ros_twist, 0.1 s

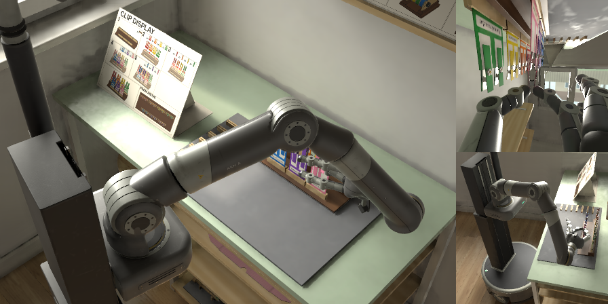R 651 -4 196, 2 99 -13, -100 3 6, 4, tips 0 -16 175, 30 94 177, 0 11 178, -30 106 171. Base. Camera -231 -852 1361, 38 61 -69, 84 -54 0

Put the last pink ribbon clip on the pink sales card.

twist: {linear: {x: 0.002, y: 0.002, z: -0.098}, angular: {x: 0.00, y: 0.00, z: 0.00}}
gripper: {position: 0.000}
thumb: {thumb_x: 0.000, thumb_y: 0.000, thumb_z: 0.000}
index: {index_x: 0.000, index_y: 0.000, index_z: 0.000}
middle: {middle_x: 0.000, middle_y: 0.000, middle_z: 0.000}
ring: {ring_x: 0.000, ring_y: 0.000, ring_z: 0.000}
cmd_vel: {linear: {x: 0.000, y: 0.000}, angular: {z: 0.00}}
